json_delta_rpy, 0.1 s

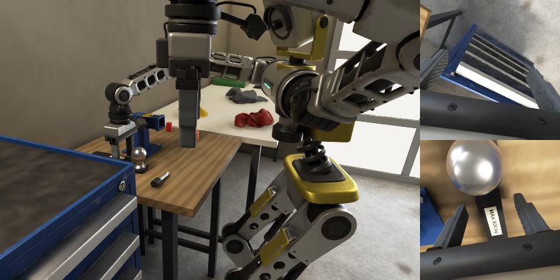R 548 -25 36, 0 0 -100, 28 96 0, 65. L 304 407 304, 0 0 -100, 0 100 0, 110. Base. Camera 282 782 426, -1 -93 -37, -100 0 4

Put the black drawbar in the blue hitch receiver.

{"right": {"position": {"x": 0.0, "y": 0.6, "z": -4.9}, "rotation": {"roll": 0.2, "pitch": 0.2, "yaw": -0.2}}}
